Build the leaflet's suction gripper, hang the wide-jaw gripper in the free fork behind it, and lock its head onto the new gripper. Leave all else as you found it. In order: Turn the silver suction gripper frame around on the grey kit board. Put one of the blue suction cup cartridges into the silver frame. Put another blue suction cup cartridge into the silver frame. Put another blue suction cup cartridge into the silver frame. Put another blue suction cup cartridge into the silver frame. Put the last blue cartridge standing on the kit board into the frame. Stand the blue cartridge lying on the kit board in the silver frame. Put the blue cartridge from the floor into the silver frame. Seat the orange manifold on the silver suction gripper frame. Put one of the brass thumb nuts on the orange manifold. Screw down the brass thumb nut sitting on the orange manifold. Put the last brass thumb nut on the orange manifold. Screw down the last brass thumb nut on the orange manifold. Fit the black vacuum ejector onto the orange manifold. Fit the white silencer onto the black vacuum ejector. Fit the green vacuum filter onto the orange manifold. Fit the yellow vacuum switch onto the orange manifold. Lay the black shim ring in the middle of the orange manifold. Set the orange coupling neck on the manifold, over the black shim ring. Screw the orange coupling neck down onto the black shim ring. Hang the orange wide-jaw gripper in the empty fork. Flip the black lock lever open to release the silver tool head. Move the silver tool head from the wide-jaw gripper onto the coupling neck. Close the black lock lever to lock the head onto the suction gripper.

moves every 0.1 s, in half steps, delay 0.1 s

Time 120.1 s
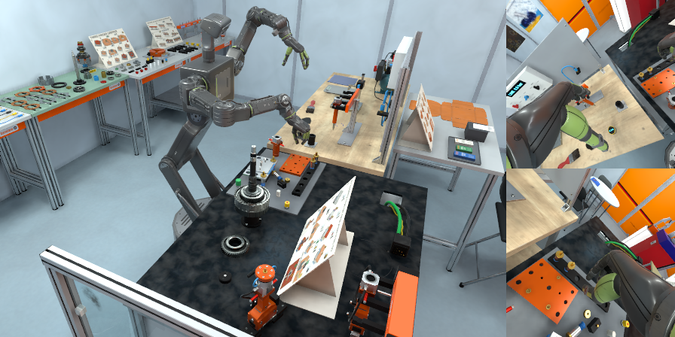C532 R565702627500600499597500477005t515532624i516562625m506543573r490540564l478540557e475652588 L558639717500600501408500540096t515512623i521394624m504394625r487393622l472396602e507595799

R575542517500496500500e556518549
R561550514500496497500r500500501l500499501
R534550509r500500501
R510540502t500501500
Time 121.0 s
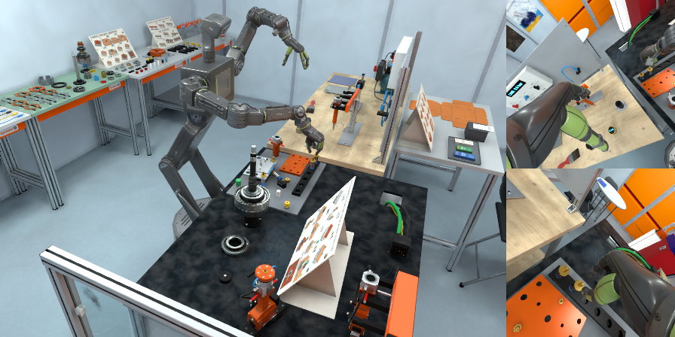C532 R581716631500600500598500480010t515529624i515565626m506543574r490540566l479539560e488659600 L558639717500600500408500540096t515512623i521394624m504394625r487393622l472396602e507595799

R500520497
R501538496500498497500
R500542497
R499530496
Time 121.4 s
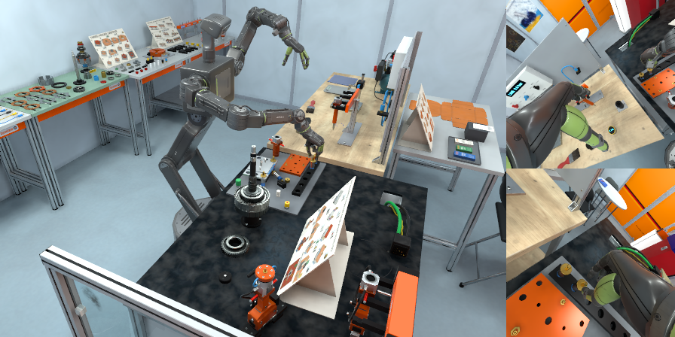C532 R581722630500600500598499481010t515529624i515565626m506543574r490540566l479539560e488662601 L558639717500600500408500540096t515512623i521394624m504394625r487393622l472396602e507595799

R497516500
hold
R497498500500500500500
hold
hold
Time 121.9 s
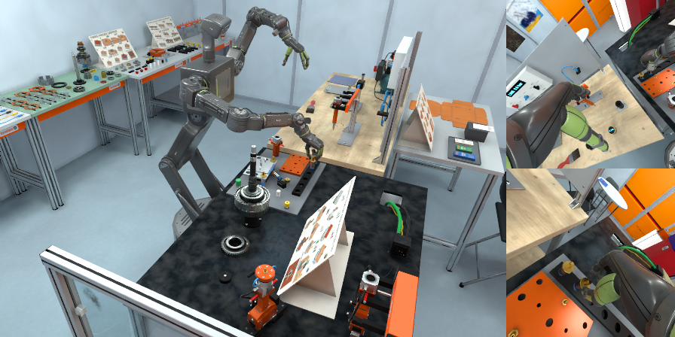C532 R582725630501600500598499481010t515529624i515565626m506543574r490540566l479539560e488664601 L558639717500600501408500540096t515512623i521394624m504394625r487393622l472396602e507595799

R497496500
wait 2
R496498499t500503500i500496500
hold
R496498499t500503500i500496500
Rt500503500i501496500
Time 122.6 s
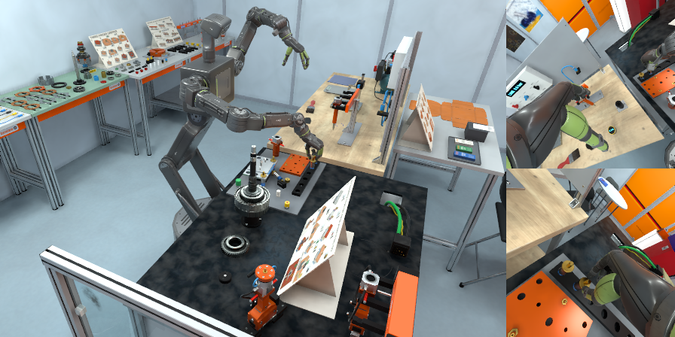C532 R581725630500600500598499481006t515531624i515562626m506543574r490540566l479539560e488664601 L558639717500600501408500540096t515512623i521394624m504394625r487393622l472396602e507595799

Ri501496500
Rt500503500i501496500
Rt500503500i500495500
Rt500503500
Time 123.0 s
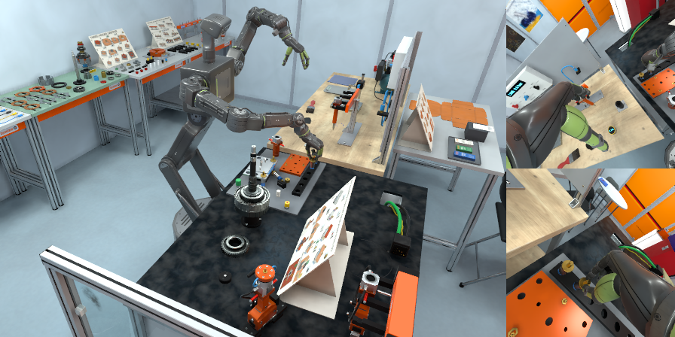C532 R581725630500600500598500481001t515534624i516558626m506543574r490540566l479539560e488664601 L558639717500600501408500540096t515512623i521394624m504394625r487393622l472396602e507595799

Rt500502499i500496498l500500499
Rt501508497i502490496m500500497r500500498l500500498
Rt502514495i503485494r500500497l500500497
Rt501515495m500500497r500500497
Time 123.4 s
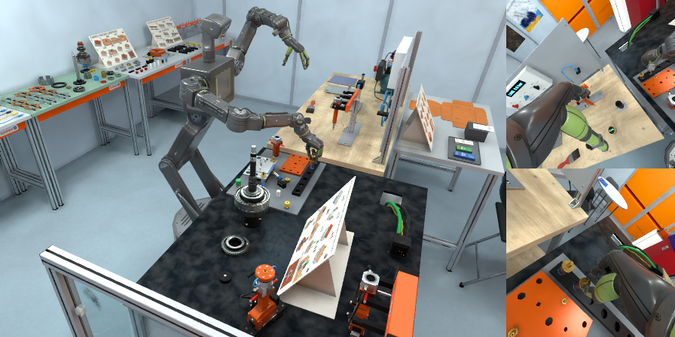C532 R581725630500600500598500481000t515535624i516556625m506543574r490540566l479539559e488664601 L558639717500600501408500540096t515512623i521394624m504394625r487393622l472396602e507595799

Rm500500497r500500497l501500497
Ri502486494m500500497r500500497
Rt502514495m500500497r500500497l501501498
Rm500500497r500500497l500500498
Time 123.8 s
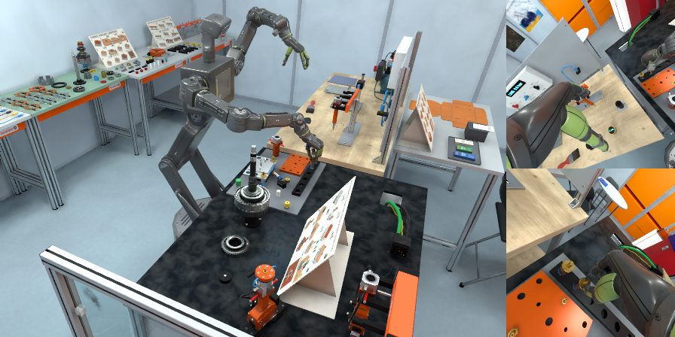C532 R581725630500600500598499481000t514536624i517555625m506544569r490540562l479540556e488664601 L558639717500600501408500540096t515512623i521394624m504394625r487393622l472396602e507595799

hold
R497496500t503514495m500500497r500501497l500500498
R497484500
R497470500m500500497l500501498
